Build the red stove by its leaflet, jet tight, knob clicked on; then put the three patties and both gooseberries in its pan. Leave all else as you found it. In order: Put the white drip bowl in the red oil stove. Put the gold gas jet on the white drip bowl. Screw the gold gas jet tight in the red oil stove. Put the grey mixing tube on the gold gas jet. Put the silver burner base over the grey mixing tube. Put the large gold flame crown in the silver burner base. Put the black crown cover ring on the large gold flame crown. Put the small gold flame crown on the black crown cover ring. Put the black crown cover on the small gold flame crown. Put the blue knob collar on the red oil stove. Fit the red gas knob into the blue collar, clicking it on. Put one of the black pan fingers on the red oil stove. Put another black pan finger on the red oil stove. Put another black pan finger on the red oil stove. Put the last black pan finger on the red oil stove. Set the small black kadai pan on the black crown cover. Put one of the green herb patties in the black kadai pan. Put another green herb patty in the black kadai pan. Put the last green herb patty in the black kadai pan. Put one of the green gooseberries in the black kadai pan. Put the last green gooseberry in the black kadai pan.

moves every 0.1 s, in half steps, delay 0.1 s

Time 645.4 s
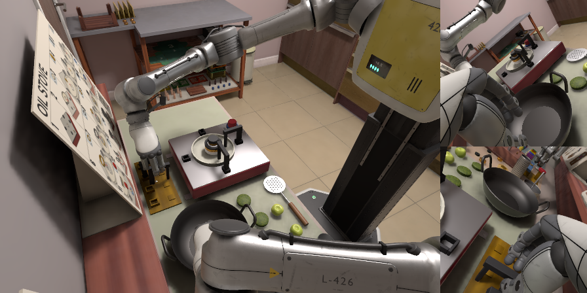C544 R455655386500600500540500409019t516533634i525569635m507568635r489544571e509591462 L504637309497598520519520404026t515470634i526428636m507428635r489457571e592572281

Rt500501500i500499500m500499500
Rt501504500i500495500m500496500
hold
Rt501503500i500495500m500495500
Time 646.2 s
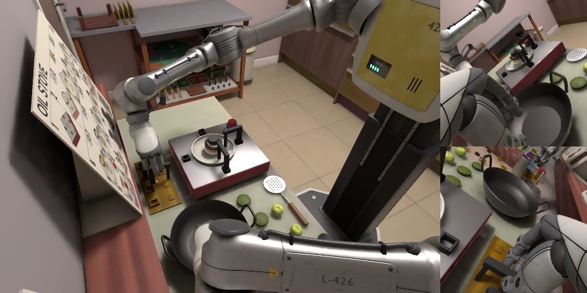C544 R455655386500600500540500408009t516536635i526561636m507562636r489544571e509591462 L504637309497598520519520404026t515470634i526428636m507428635r489457571e592572281

Rt502517494i499494497m499494496r500500497
Rt502522492i498491496m499491495
Rt502520493r500500497
Rt502519493r500500497
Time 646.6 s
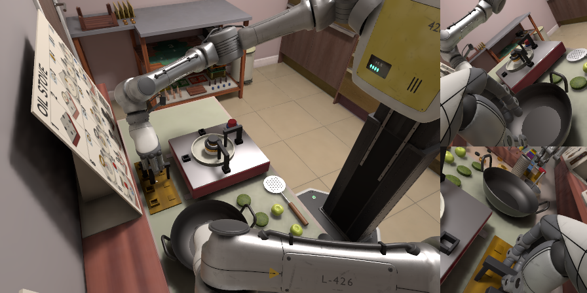C544 R455656386500600500540500408007t517538633i525561635m507561635r489544569e509591462 L504637309497598520519520404026t515470634i526428636m507428635r489457571e592572281

Rt502519493i498490496r500500497
Rt501519493r500500497
Rt501519493r500501497
Rt501519493r500501497
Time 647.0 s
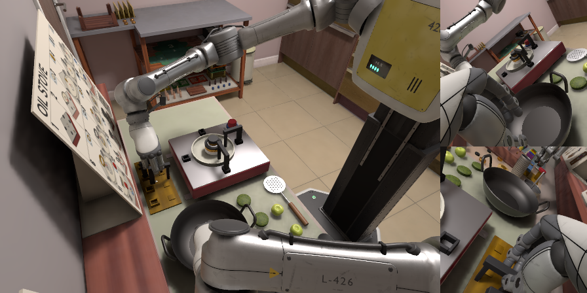C544 R455656386500600500540500408006t517538634i525561635m507561635r489544565e509591462 L504637309497598520519520404026t515470634i526428636m507428635r489457571e592572281

Rt501519493r500501497
Rt501519493r500501497
R503494500t501519493
Rt501519493r499501499
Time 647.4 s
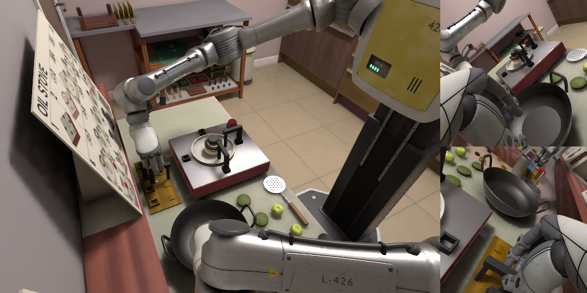C544 R455656386500600500540500408007t517538634i525561635m507561635r489545561e509591462 L504637309497598520519520404026t515470634i526428636m507428635r489457571e592572281

Rt501519493
Rt501519493
Rt501519493
R503492503t501519493
R503484503t501519493
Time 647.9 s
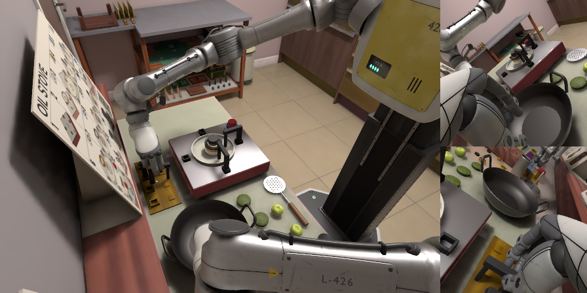C544 R455655386500600500540500408007t517538634i525561635m507561635r488546560e509590462 L504637309497598520519520404026t515470634i526428636m507428635r489457571e592572281

R505462503t501519493
R507436505500504500500t501519493e490472519
R511416509500510500500t501519493e490466537
R517408517500518500500t500519493e493466553
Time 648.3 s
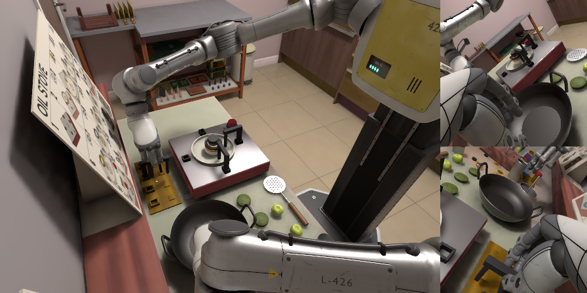C544 R455646386500600500538500408007t517538634i525561635m507561635r488546560e508588465 L504637309497598520519520404026t515470634i526428636m507428635r489457571e592572281

R525418529500528500500t500519493
R534444540499540498500t500519493
R541468549499550498500t500519493 L503498503
R544480552499556498500t500519493
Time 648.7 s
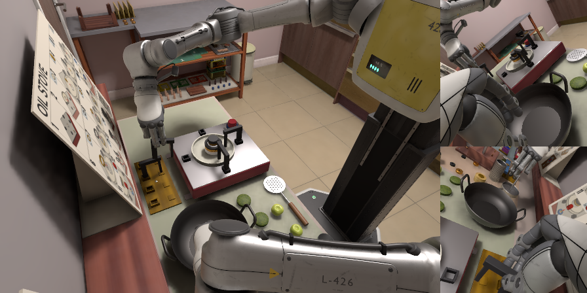C544 R461632393500600500515500401007t517538634i525561635m507561635r488546560e509582483 L504637309497598520519520404026t515470634i526428636m507428635r489457571e592572281

R547486555500558500500t500519493
R549488555500560500500t500519493
R551486554497560500500t500519493
R551486554497560500500t500519493
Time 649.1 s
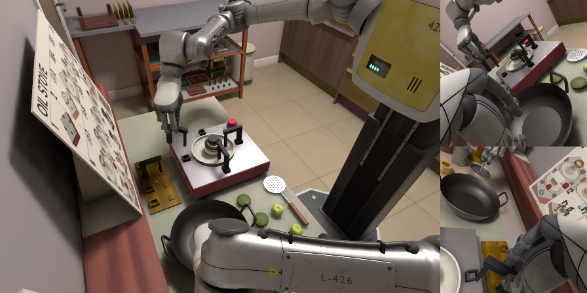C544 R471629404499600500473500404007t517538634i525561635m507561635r488546560e517581504 L504637309497598520519520404026t515470634i526428636m507428635r489457571e591572281

R549488555499560498500t500519493
R548488554502558499500t500519493
R548492554502558499500t500519493
R547496552502560499500t500519493
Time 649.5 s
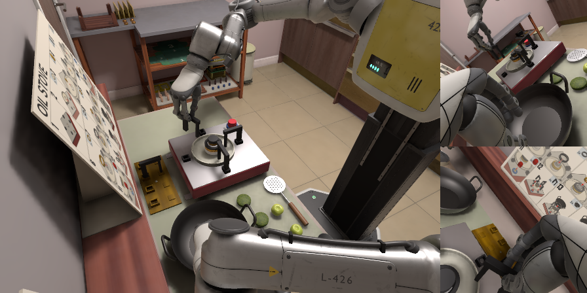C544 R481627416499600500435499424006t517538634i525561635m507561635r488546560e527583518 L504637309497598520519520404026t515470634i526428636m507428635r489457571e591572281

R543508547502554499500t500519493
R535522541502544499500t499519493
R523532527502530499500t499519493
R513532512502516499500t499519493
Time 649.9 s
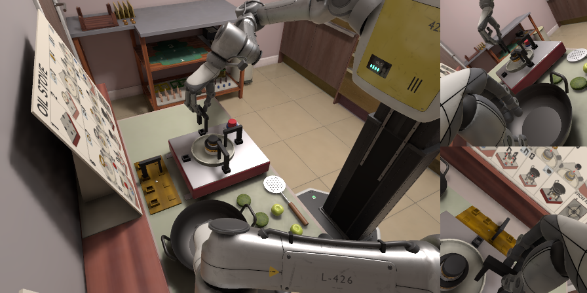C544 R489630425499600499412499452007t517538634i525561635m507561635r488546560e534588524 L504637309497598520519520404026t515470634i526428636m507428635r489457571e591572281

R505522503t499519493
R503510500t499519493
Rt499519493
Rt499519493
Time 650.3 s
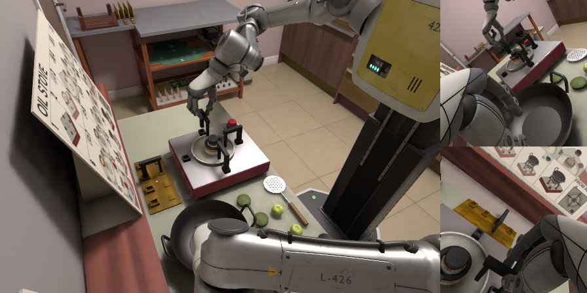C544 R490634426500600500410500456007t517538634i525561635m507561635r488546560e536592524 L504637309497598520519520404026t515470634i526428636m507428635r489457571e591572281

Rt499519493
Rt499519493
Rt499519493
R502498499t499519493
Rt499519493
R502496499t499519493
Rt499519493
Rt499519493
R503498500t498519493
R503502500497500500500t498519493
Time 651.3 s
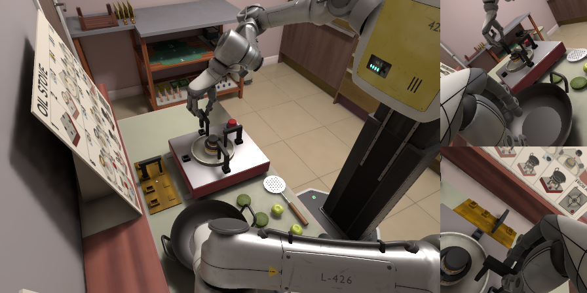C544 R490634426500600500410500456007t517538634i525561635m507561635r488546560e536592524 L504637309497598520519520404026t515470634i526428636m507428635r489457571e591572281

R503506503494498500500t498519493
R503508503493498498500t498519493
R501508504493500498500t498519493
R501508504493500498500t498519493i499491497
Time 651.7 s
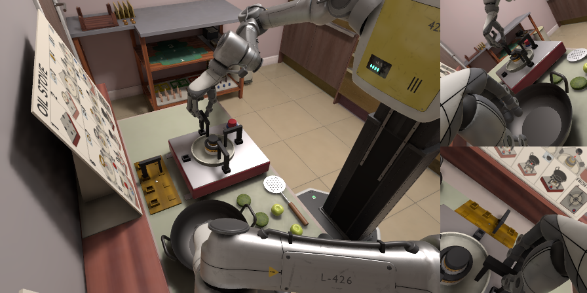C544 R490635426501600497411499455007t517538634i525561635m507561635r488546560e538592525 L504637309497598520519520404026t515470634i526428636m507428635r489457571e591572281

R503508503494500500500t498519493
R503504500497500500500t498519493
R502502499t498519493
Rt498519493m499492496
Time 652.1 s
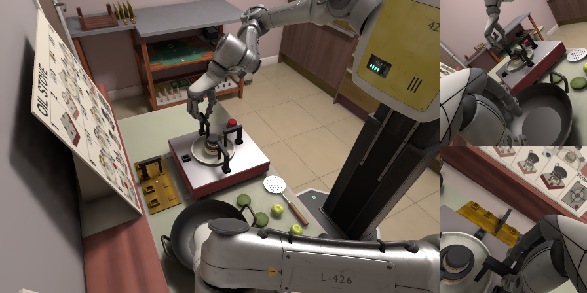C544 R490637427502600493411499455007t517538634i526561635m507561635r488546560e540593527 L504637309497598520519520404026t515470634i526428636m507428635r489457571e591572281

R503500500t498519493
R504500499t498519493
R504504499t498519493
R503508500t498519493
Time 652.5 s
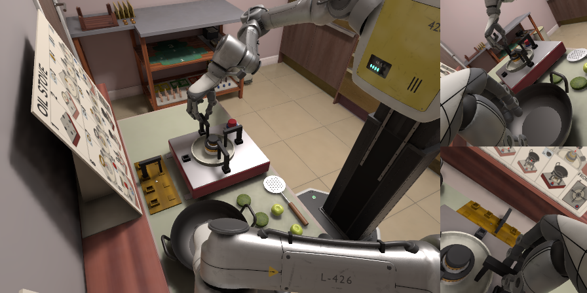C544 R490638427502600493411499455007t517538634i526561635m506561635r488546560e540594527 L504637309497598520519520404026t515470634i526428636m507428635r489457571e591572281

R503508500t498519493
R503508500t498519493
R503506500t498519493i498490496
R503504500t497519493
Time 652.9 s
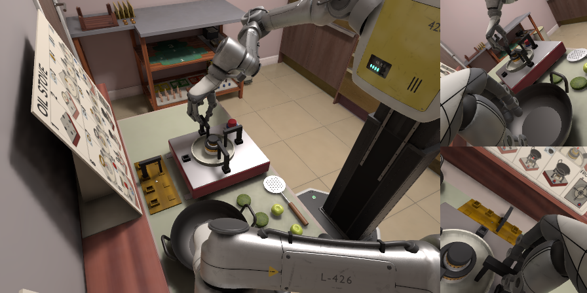C544 R490640427502600493411499455007t517538634i526561635m506561635r488546560e541595526 L504637309497598520519520404026t515470634i526428636m507428635r489457571e591572281

R503502500t497519493
Rt497519493
R503502500t497519493
Rt497519493
Rt497519493m500492497
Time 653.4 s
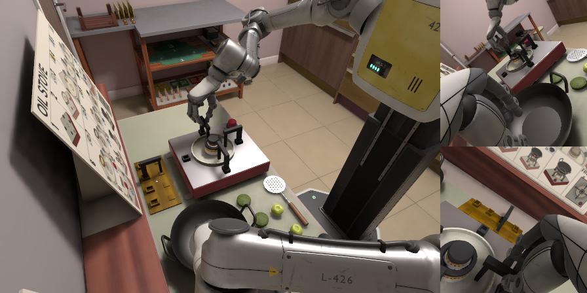C544 R490641427502600493411498455006t517538634i526561635m506561634r488546560e541596526 L504637309497598520519520404026t515470634i526428636m507428635r489457571e591572281

R503498500t497519493
Rt497519493
Rt497519493
Rt497519493
Rt497519493
Rt497519493
Rt498510497i499495498m500496498
Rt500501500i500499500m500499500
Rt500499500i500501500m500501500
hold
R502494499t500500499i500501500m500501500
R502484499t500499500i500501500m500501500
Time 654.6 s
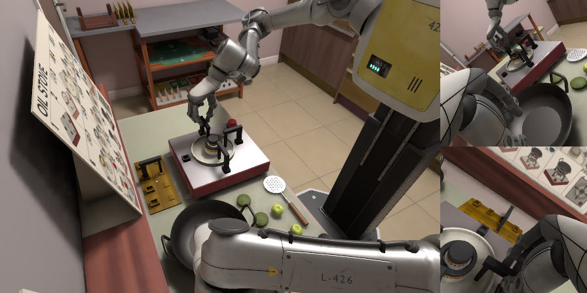C544 R490641427502600493411499455010t516536634i526562635m507563635r488546560e541596526 L504637309497598520519520404026t515470634i526428636m507428635r489457571e591572281

R496472495500492500500t499496500i500505500m500505500
R486460486501480502500t499494500i500507500m500507500r500498505
R471466472503466503500t499495500r501499506
R457484458504452505500t500498500r501499506
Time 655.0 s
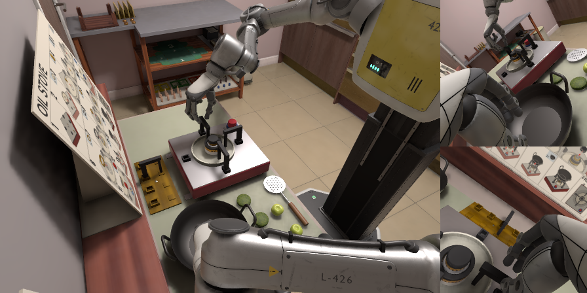C544 R488636425502600494414499449018t516533634i526567635m507567635r488546562e538592526 L504637309497598520519520404026t515470634i526428636m507428635r489457571e591572281

R447502450504442505500i499501500r500499506
R443508449504438505500r500499505
R443510449504436505500
R446510449502436506500
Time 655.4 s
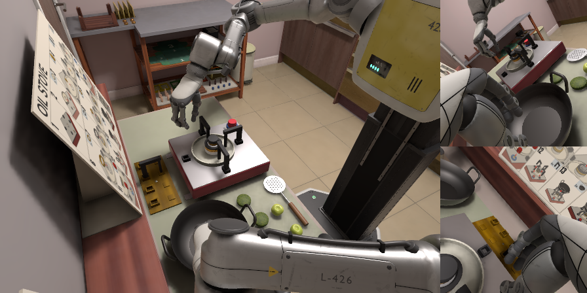C544 R477636416501600498440499420023t515530634i525570635m507570635r489544570e528585519 L504637309497598520519520404026t515470634i526428636m507428635r489457571e591572281

R446510449501438507500
R446510449501438507500
R444510450499438508500
R444510450499438508500
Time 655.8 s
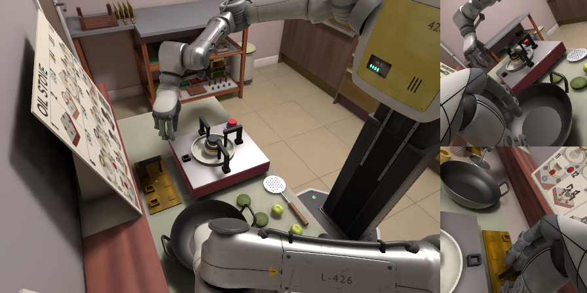C544 R465639406498600500482500402023t515530634i525570635m507570635r489544571e517580504 L504637309497598520519520404026t515470634i526428636m507428635r489457571e591572281

R447510450499438508500
R447508450501438510500
R457506458499446508500
R471504469500462506500
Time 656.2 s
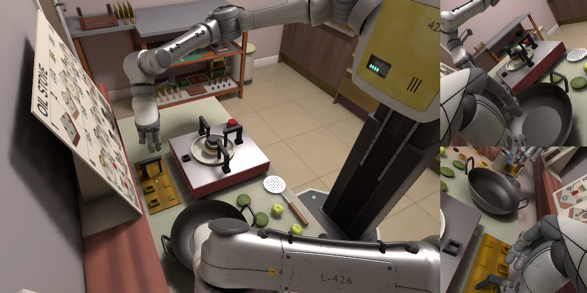C544 R452642395493600497528499404023t515530634i525570635m507570635r489544571e508581481 L504637309497598520519520404026t515470634i526428636m507428635r489457571e591572281

R484502485501478504500
hold
hold
hold
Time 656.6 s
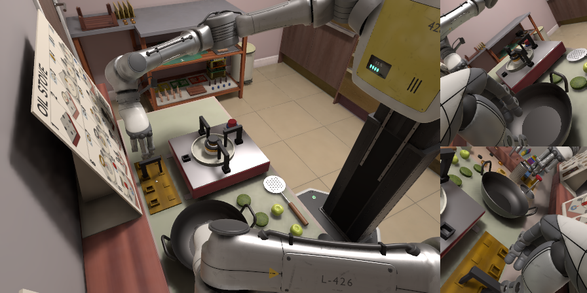C544 R447643391491600495546500411023t515530634i525570635m507570635r489544571e506581467 L504637309497598520519520404026t515470634i526428636m507428635r489457571e592572281

hold
hold
R504520502500500500500
R504540502
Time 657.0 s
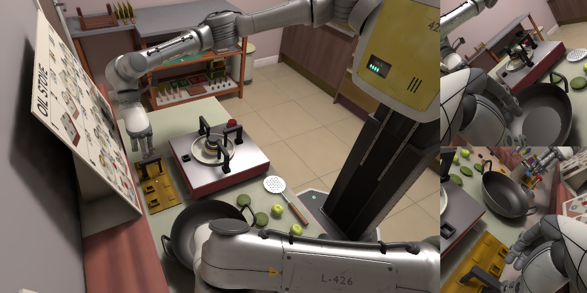C544 R447643391491600496545500411023t515530634i525570635m507570635r489544571e506581467 L504637309497598520519520404026t515470634i526428636m507428635r489457571e592572281

R504552502500498500500
R504550502
R504538502
R504522502
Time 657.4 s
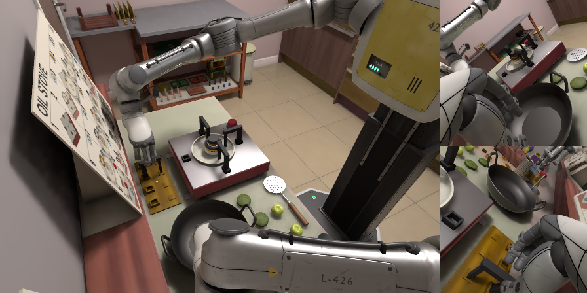C544 R447653391492600495546500411023t515530634i525570635m507570635r489544571e507585464 L504637309497598520519520404026t515470634i526428636m507428635r489457571e592572281

R504508502
hold
hold
hold
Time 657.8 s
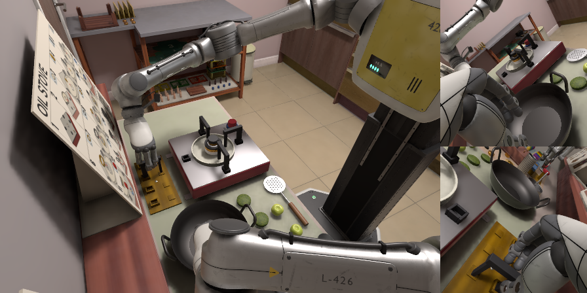C544 R447656391491600496546500411023t515530634i525570635m507570635r489544571e508587463 L504637309497598520519520404026t515470634i526428636m507428635r489457571e592572281

hold
hold
R504496502
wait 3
Rt500502500i500497500m500496500
Rt501504501i500495500m500495500
Rm500495500
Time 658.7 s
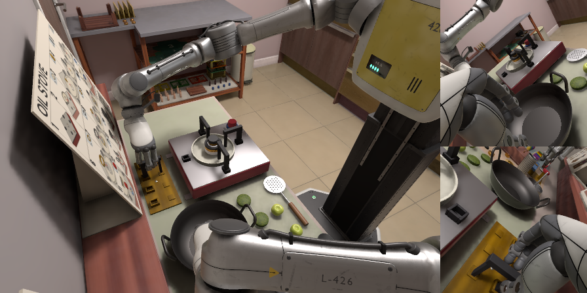C544 R447656391491600496546500411020t515531634i525569635m507568635r489544571e508587463 L504637309497598520519520404026t515470634i526428636m507428635r489457571e592572281

Rt501504500i500495500m500495500
Rt501505500i500495500m500495500
Rt501505500i500495500m500495500
Rt500500499i500495500m500494500
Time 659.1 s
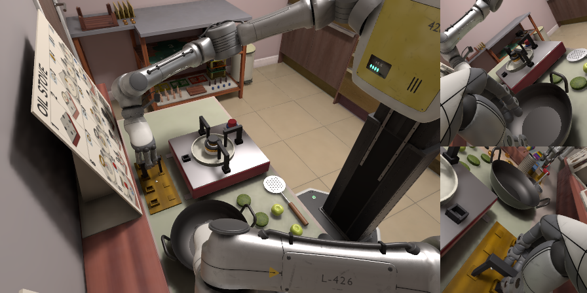C544 R447656391491600496546500411010t516536635i525562636m507562636r489544571e508587463 L504637309497598520519520404026t515470634i526428636m507428635r489457571e592572281

Rt500505498i500498499m500497498
Rt501514496i499495498m499495497r500500498
Rt503523493i498493497m499493496r500500497
Rt502523492i498491496m499491495r500500497
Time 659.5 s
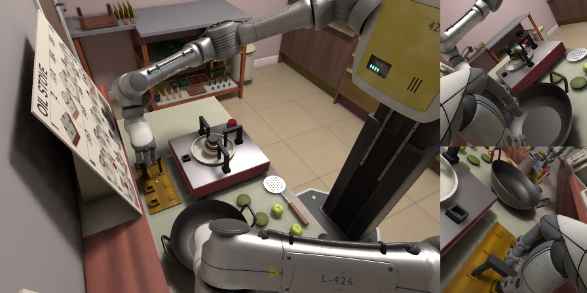C544 R447656391491600496546500411008t516536634i526561635m507561635r489544571e508587463 L504637309497598520519520404026t515470634i526428636m507428635r489457571e592572281

Rt502522492i498489496m500489495r500500497
Rt502521492r500500497
Rt502521492r500500497
Rt502521492r500501497
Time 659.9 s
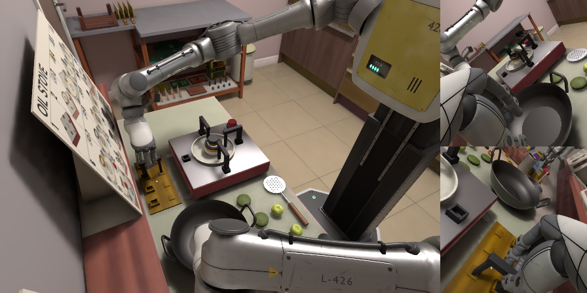C544 R447656391491600496546500411006t516538634i526561635m507561635r489544567e508587463 L504637309497598520519520404026t515470634i526428636m507428635r489457571e592572281

R504494502t502521492r500501497
R504486502t502521492r500501497
R510468502t502521492r500501497
R520448504t502521492
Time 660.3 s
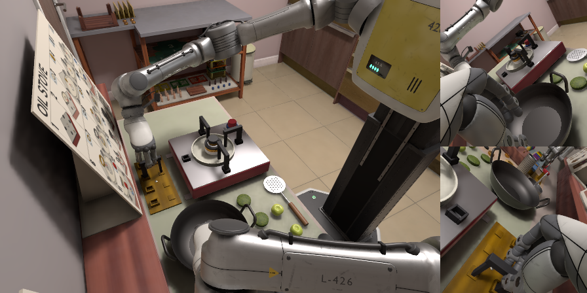C544 R447655391491600496546500411006t517538634i526561635m508561636r489545563e508587463 L504637309497598520519520404026t515470634i526428636m507428635r489457571e592572281

R536432511t502521493r500501498e497476552
R555426516t502521493e501476570
R569428520499502498500t502521492e505476577
R578436521499502498500t502521492e509476576
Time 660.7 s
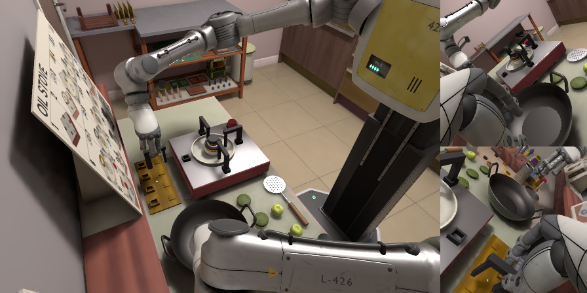C544 R454643393490599496546501411006t516538634i526561636m508561636r489546560e507582476 L504637309497598520519520404026t515470634i526428636m507428635r489457571e592572281

R583446521499502498500t502521492
R590458523t502521492
R585474523t502521492
R571492519499502498500t502521492
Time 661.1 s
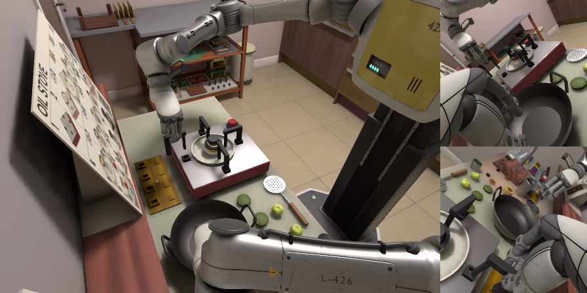C544 R471632397490599495545500411006t517538634i526561636m508561636r489546560e511578493 L504637309497598520519520404026t515470634i526428636m507428635r489457571e591572281

R549506511t502521492
R525516505t502521492
R510516502t502521492
R503508500t502521492
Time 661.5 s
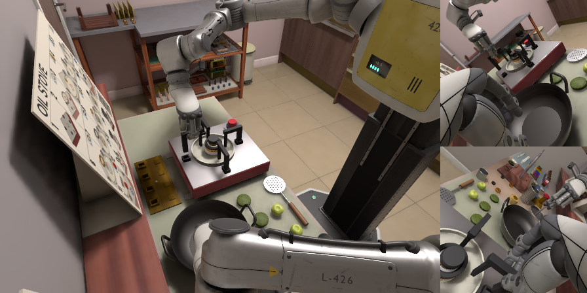C544 R482633400491599495544500410006t517538634i526561636m508561636r489546560e514578501 L504637309497598520519520404026t515470634i526428636m507428635r489457571e591572281

Rt502521492
Rt502521492
Rt502521492
R503498500t502521492
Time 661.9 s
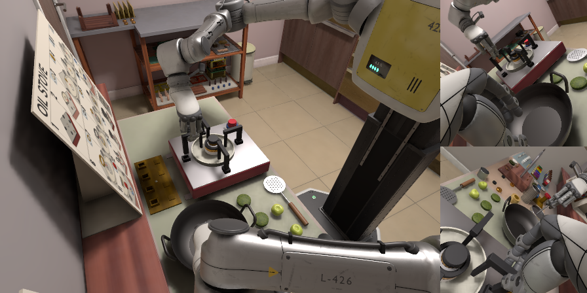C544 R482634400491599495544499410006t517538634i526561636m508561636r489546560e514579501 L504637309497598520519520404026t515470634i526428636m507428635r489457571e591572281

R500504500500498500500t502521492
R500508500t502521492
R501508502502498499500t502521492m498488494
R501508502500498500500t502521492
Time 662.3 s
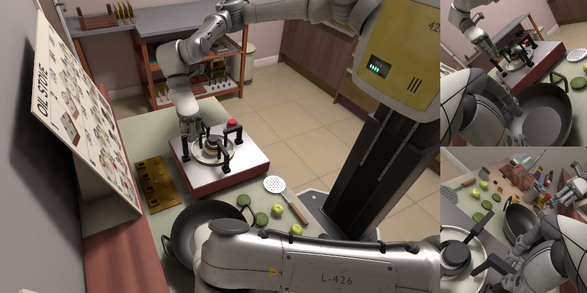C544 R482636400491599495545499411006t517538634i526561636m508561636r489546560e514579500 L504637309497598520519520404026t515470634i526428636m507428635r489457571e591572281

R502506499500498500500t502521492
R503504500t502521492m499489494
R503502500t502521492
R503502500t502521492
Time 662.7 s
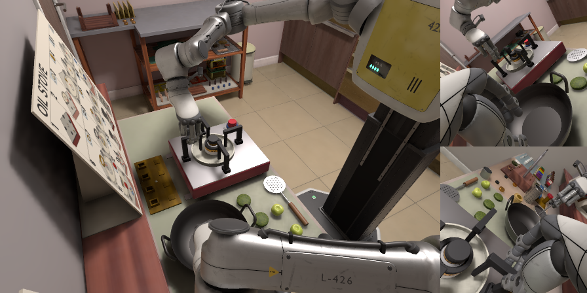C544 R482637400492600495546499411006t517538634i526561636m507561636r489546560e514580499 L504637309497598520519520404026t515470634i526428636m507428635r489457571e591572281

R503500500t502521492
R503500500t502521492
R503502500t502521492
R503506500t502521492
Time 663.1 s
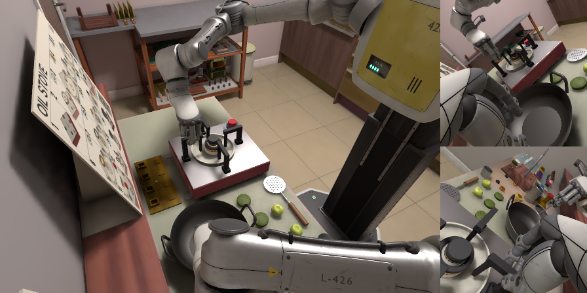C544 R481638400492600495546499411006t516538634i526561636m507561635r489546560e514581499 L504637309497598520519520404026t515470634i526428636m507428635r489457571e591572281

R503508500t502521492
R503508500t502521492
R503506500t502521492
R503504500t502521492
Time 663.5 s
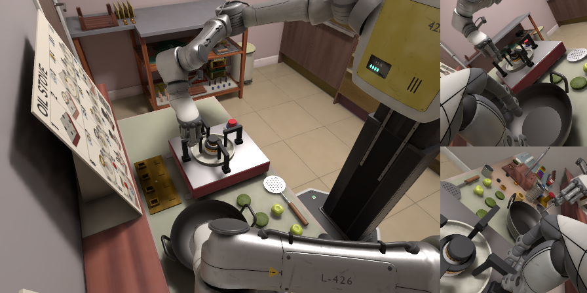C544 R481640400492600495546499411006t516538634i526561636m507561635r489546560e515582499 L504637309497598520519520404026t515470634i526428636m507428635r489457571e591572281

R503502500t502521492
R503500500t502521492
R503500500t502521492
Rt502521492
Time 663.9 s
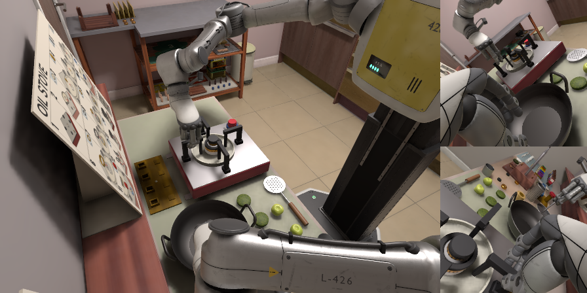C544 R482642400492600495546499411006t516538634i526561636m507561635r489546560e515583499 L504637309497598520519520404026t515470634i526428636m507428635r489457571e591572281

Rt502521492
Rt502521492
Rt502521492
Rt501511497i499494498m500495498 L503512500
Rt500501500i500499500m500499500 L503536500
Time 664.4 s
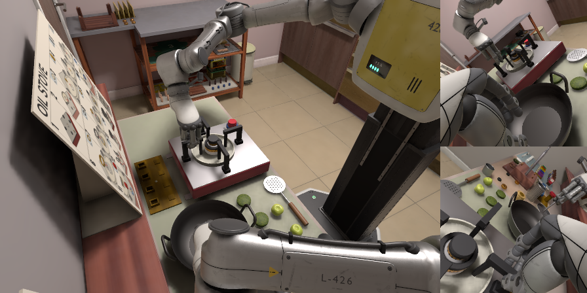C544 R482642400492600495546499411006t516538634i526561636m507561635r489546560e515583499 L504637309497598520519520404026t515470634i526428636m507428635r489457571e591572281

Rt500499500i500501500m500501500 L504552502
L504556502
R503494500t500500499i500501499m500501499 L503542500
R503486500t500500499i500501500 L503518500
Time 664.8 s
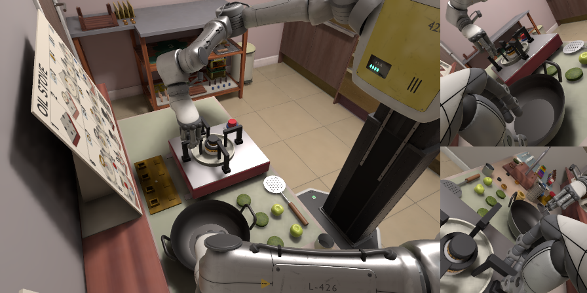C544 R482642400492600495546499411010t516536635i526563636m507563636r489546560e515583499 L504648309497598520519520404026t515470634i526428636m507428635r489457571e590578284

R503474495t499496500i500506500m500505500r500500501 L504502502
R508460485499502498500t499492500i500509500m500509500r500498505 L506498500
R516464466496508495500t499493500r500499506
R522482442495512494500t500497500i500504500r500499506e487506463
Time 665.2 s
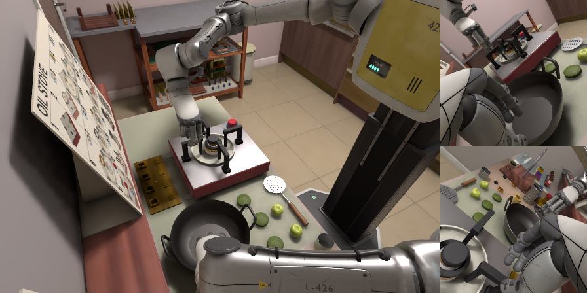C544 R482636398493600495545498411022t515530634i526569635m507569635r489545563e514581499 L504649309497598520519520404026t515470634i526428636m507428635r489457571e590579285

R526506423492514491500r500499506e489524449
R530526412492516491500r500499505e492538441
R533536409491516489500
R533538412489516491500r500500502
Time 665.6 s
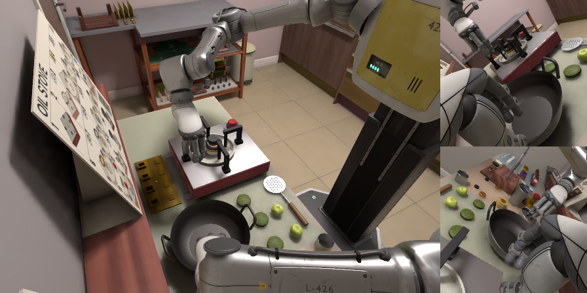C544 R488640379500599489533490406026t515529634i526572635m507572635r489544570e512587487 L504650309497598520519520404026t515470634i526428636m507428635r489457571e590579285

R531538413489516493500
R531538416489516493500
R527534430492514494500
R520524452495510497500
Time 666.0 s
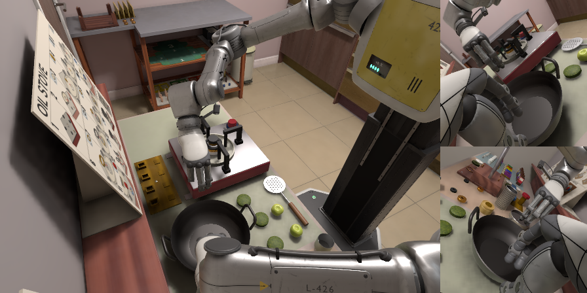C544 R493647362504599483523483404026t515529634i526572635m507572635r489544571e513595478 L504649309497598520519520404026t515470634i526428636m507428635r489457571e590579285

R512512474494506500500
hold
R503500500
hold
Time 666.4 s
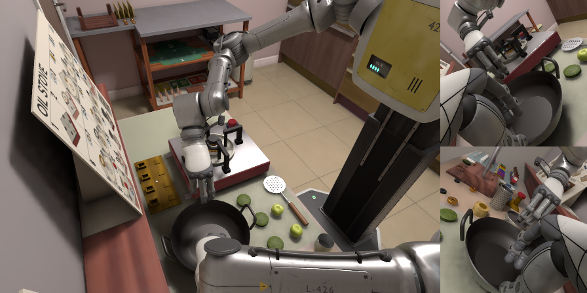C544 R495649357504598481519480404026t515529634i526572635m507572635r489544571e514599474 L504649309497598520519520404026t515470634i526428636m507428635r489457571e590579285

hold
hold
hold
R501498502
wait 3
R501512502 L503510500
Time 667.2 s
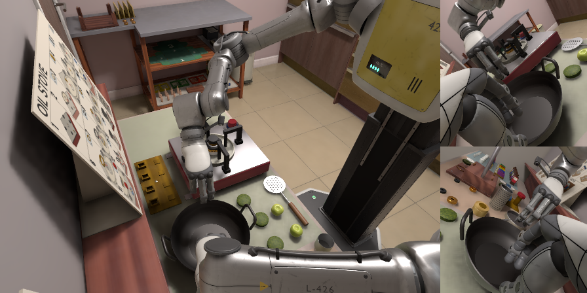C544 R495649357504598481519480404026t515529634i526572635m507572635r489544571e514600474 L504649309497598520519520404026t515470634i526428636m507428635r489457571e590579285

R502526499 L503524500
R502538499 L501536502
R501540502 L501538502498500501500e479516525
R501536502 L501536502
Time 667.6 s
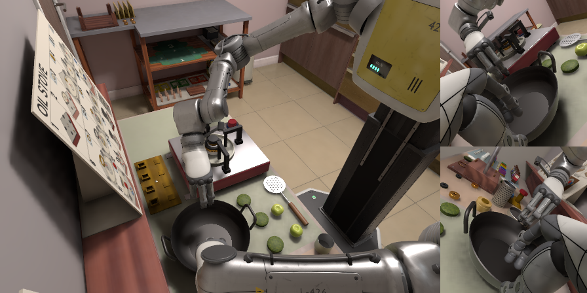C544 R495656357504598481519480404026t515529634i526572635m507572635r489544571e515602473 L504656309497598520519520404026t515470634i526428636m507428635r489457571e588582287

R503528500 L503528503
R504522502 L504520502
R503516503 L503514500
hold
